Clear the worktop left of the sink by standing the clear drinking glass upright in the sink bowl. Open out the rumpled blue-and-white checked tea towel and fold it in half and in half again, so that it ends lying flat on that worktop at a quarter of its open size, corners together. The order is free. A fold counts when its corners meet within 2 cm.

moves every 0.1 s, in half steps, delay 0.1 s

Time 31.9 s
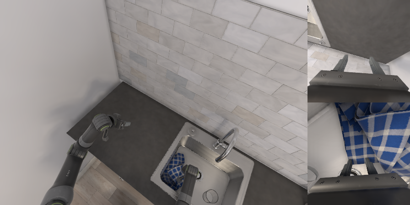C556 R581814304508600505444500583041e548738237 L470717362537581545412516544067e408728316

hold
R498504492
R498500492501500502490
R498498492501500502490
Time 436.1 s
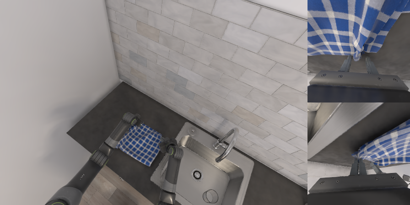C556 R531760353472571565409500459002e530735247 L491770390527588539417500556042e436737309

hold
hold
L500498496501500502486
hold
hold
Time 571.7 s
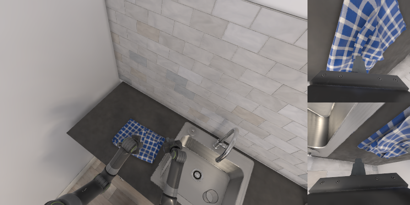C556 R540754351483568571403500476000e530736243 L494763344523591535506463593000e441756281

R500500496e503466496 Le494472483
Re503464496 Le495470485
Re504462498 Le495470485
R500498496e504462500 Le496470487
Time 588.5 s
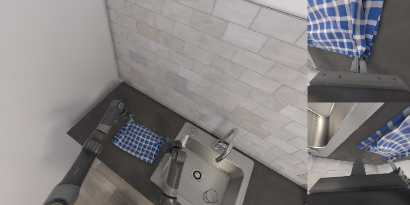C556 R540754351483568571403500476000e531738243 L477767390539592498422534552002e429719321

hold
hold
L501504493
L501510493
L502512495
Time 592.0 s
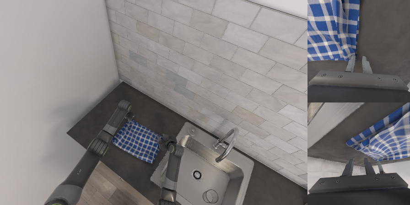C556 R527756356466568565412500453033e531731249 L468768394499599513417492556021e437718320

R473510509500490500500 L505508497500500500500
R476512510 L506506499
R476514510 L505506497
R479514508 L502504495
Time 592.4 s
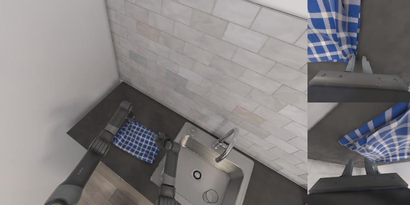C556 R522759360462568562415500447033e530725252 L469771395498599513417491556021e440717320

R487508502 L499502494
hold
hold
hold
R509500491500498500492
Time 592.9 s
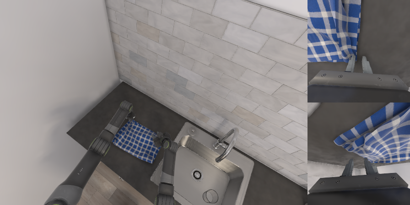C556 R519761361462568562415500448033e528723254 L469771396499599513417491556021e441716320

R518504487500498500481
R522506485
R519506484502500499474
R518504487
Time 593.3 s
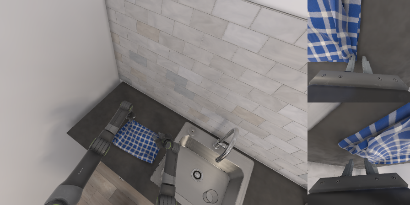C556 R523762360462568562415500447033e530724253 L469771396499599513417491556021e441716320

R518506487501500502477
R514508488
R511512490500500500500
R505516493
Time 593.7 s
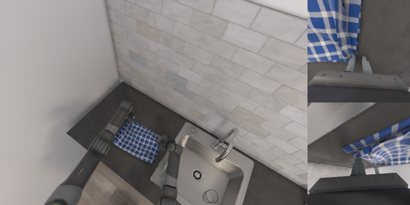C556 R526764358461568562415500447000e532726251 L469771396499599513417491556021e441716320

R504516494
R502514495
R502512495
R501510493
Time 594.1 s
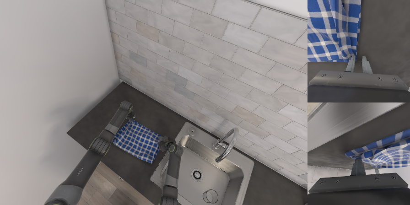C556 R528768358461568562415501447000e533726251 L469771396499599513417491556021e441716320

R503508492
R506506490
R512502488
R517502485
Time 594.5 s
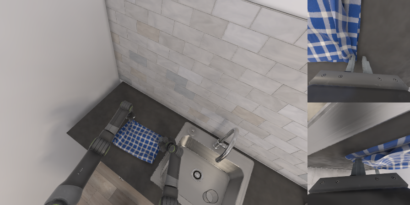C556 R529770357461568563415501447000e534726251 L469771396499599513417491556021e441716320

R518502487
R518502487
R517502485
R517502485
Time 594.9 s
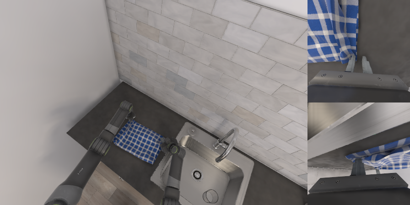C556 R532770356461568563415501447000e535727250 L469771396499599513417491556021e441716320

R516502488
R511502490
hold
hold
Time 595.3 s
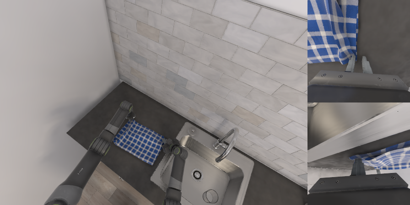C556 R535770355461568563415501447000e537728249 L469771396499599513417491556021e441716320

R506502490
R511502486
R513502485
R511500486
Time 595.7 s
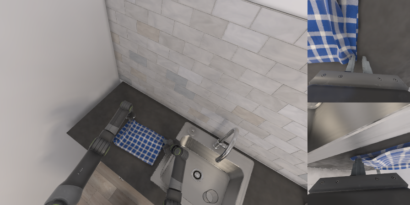C556 R536770354461568563415501447000e537729248 L469771396499599513417492556021e441716320

R508500489
hold
hold
hold
R499490494
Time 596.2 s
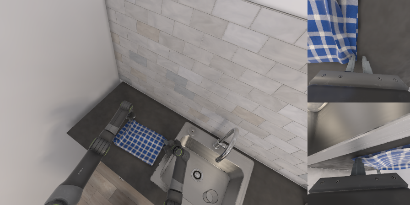C556 R537770353461568562415501447000e538730247 L469771396499599513417491556021e441716320

R498480492500500500512
R496466487
R493456481500500500528
R489452474
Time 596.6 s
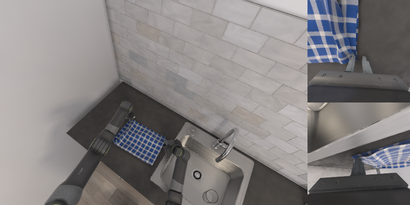C556 R537766352461568562415501447000e538732246 L469771396499599513417491556021e441716320

R485450470500500500538
R474456466500498500500
R462464463497496499523
R453470463497494499500
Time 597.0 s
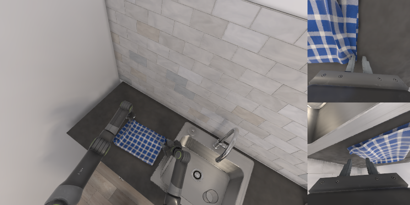C556 R534756346462568562415501447044e534738243 L469771396499599513417491556021e441716320

R447476461497492499513
R447480459497492499500
R450480462497494499500
R469488477
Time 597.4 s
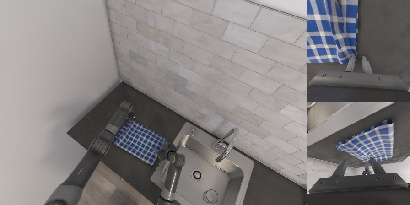C556 R523751337459570559418501443070e526742241 L469771396499599513417492556021e441716320

R489496492
R501500497500498500500
hold
R501498497
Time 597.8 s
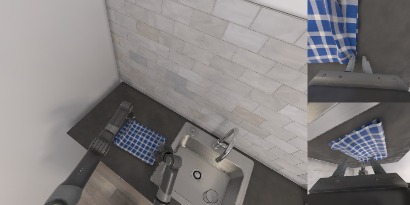C556 R519749335459571558419500441070e522744240 L469771396499599513417492556021e441716320

R497500499500498500500
R483508506504488503500 L496490493
R469518513507476505497 L496480493
R463522516508470507500 L499474494
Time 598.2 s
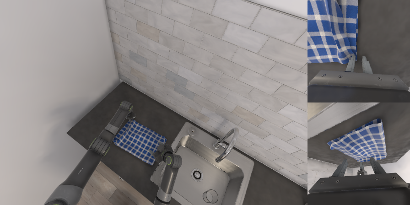C556 R517750336456570556422500438070e522743241 L469770395499599513417491556021e440716320

R464522518509468509500 L498472492500502500505
R465524515508470507500 L497472486501512497500
R467524514505474506500 L497476479499524494511
R470526512504484504500 L495476476498530492500
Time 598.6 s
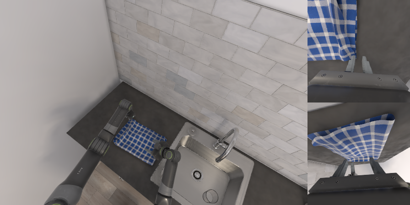C556 R509756340440564548438500421067e525739244 L469765395500599513420492559021e438718320

R478528509 L497478475498532492506
R481528507 L497480472498534492500
R483528506 L497480472498534492505
R488524504 L498486474498532492500
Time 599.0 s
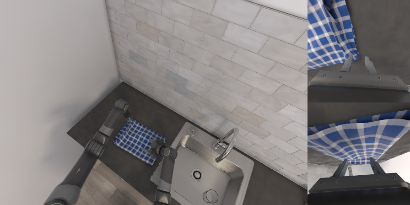C556 R503763344435562544444501417067e525735247 L468761390509599511436497577038e431723319

R496520500 L497490475498532496504
R499516498 L497492475499534498500
R498512496 L497494475500534500504
R498512496 L494498474499534503500
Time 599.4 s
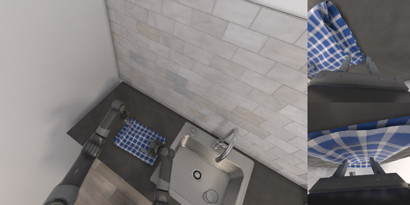C556 R501768345435562544444501417067e524734247 L468759385515599507458500591047e426725318

R498512496 L494500474499534503504
R500506496 L495500476499534503500
R501502493500500500497 L494500474499534503504
R500504496500500500496 L497500475501534502500
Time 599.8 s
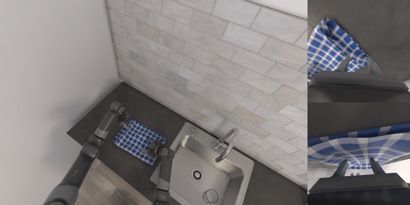C556 R501770345435561545444501417067e524734248 L466759380514599503484500599055e424728317

R500504496500500500509 L495500476501534502504
L494500474499534503500
L494502474499532503504
L497502475499532503500
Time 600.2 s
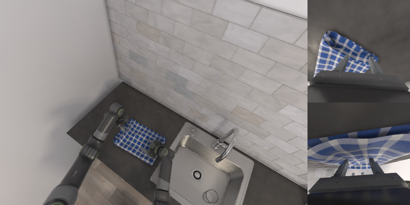C556 R501770345435561545444501417064e524734248 L465759375513599499510499599063e423730316

L497500475499534503504
L495500476499534503500
L496500478501532502500
L497498484501520502500
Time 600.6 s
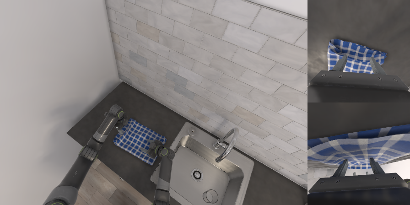C556 R501770345435561545444501417066e524734248 L464760370510599496536500593071e422732314

hold
hold
L501500497
hold
L501498497
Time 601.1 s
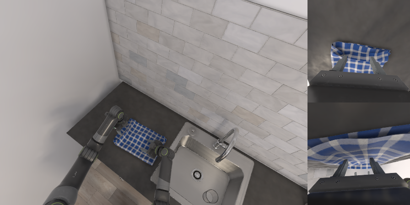C556 R501770345435561545444501417066e524734248 L463760368509599495544500590071e421733314

L502498499
hold
hold
hold
L504502503501496502492
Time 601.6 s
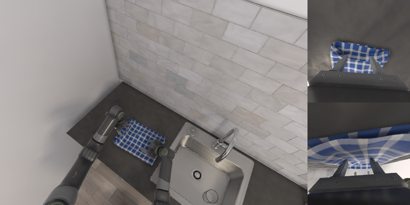C556 R501770345435561545444501417066e524734248 L464760369509599495544500590071e422733314

L506508508502492504484
L508510507502492504500
L506510508502492504475
L506510508503490505500
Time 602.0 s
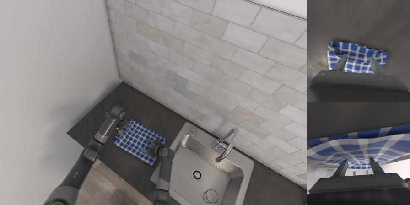C556 R501770345435561545444501417066e524734248 L465762370507600496540501592071e424733314

L505512506503490505500
L504514503503496505500
L500514500503500505500
L500514500503500505500
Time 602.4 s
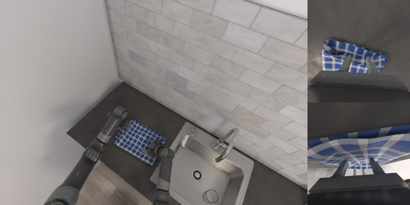C556 R501770345435561545444501417066e524734248 L466765372504600498534501594046e427733314

L499514498503500505500
L497512499
L496510500
L493510499501502502500
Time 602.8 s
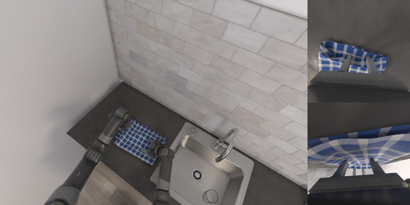C556 R501770345435561545444501417066e524734248 L465769373500600499534500594046e428734313

L493510499
L496510500500504500500
L496508500500504500500
L492504502500506500500
